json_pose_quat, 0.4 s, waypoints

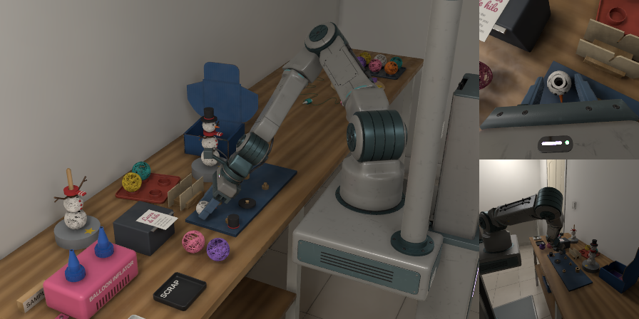R 507 31 36, 52 30 -80, 51 -86 0, 56. Base. Camera -260 1284 952, 41 -79 -46, -89 -46 -1
{"arm": {"position": [0.507, 0.031, 0.036], "rotation": [0.084, -0.916, -0.248, -0.305], "gripper": 0.056}, "base": [0.000, 0.000, 0.000]}

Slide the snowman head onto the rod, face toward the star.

{"arm": {"position": [0.507, 0.031, 0.037], "rotation": [0.082, -0.914, -0.253, -0.307], "gripper": 0.037}, "base": [0.000, 0.000, -0.001]}
